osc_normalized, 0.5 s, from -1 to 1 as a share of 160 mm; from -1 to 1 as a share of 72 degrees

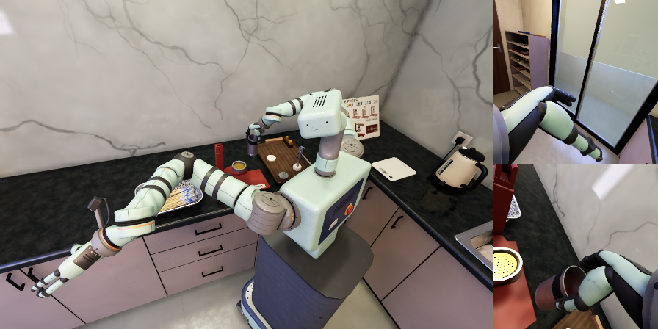R 506 -142 243, 0 0 -100, 99 11 0, 50, tips 15 6 105, 18 69 105, 2 69 105. L 243 708 396, 67 47 -57, 58 -82 0, 81, tips 13 10 103, 18 -89 104, 3 -90 105. Base. Camera -205 583 918, 55 -53 -64, -67 -74 5

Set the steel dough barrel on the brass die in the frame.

[-0.123, 0.600, 0.007, 0.000, 0.000, 0.018, 0.13, -0.003, 0.038, -0.019, 0.000, -0.019, -0.009, 0.000, -0.010, -0.003, -0.001, 0.008, -0.004, 0.000, 0.000, 0.000, -1.00, 0.000, 0.000, 0.000, 0.000, 0.000, 0.000, 0.000, 0.000, 0.000, 0.000, 0.000, 0.000]
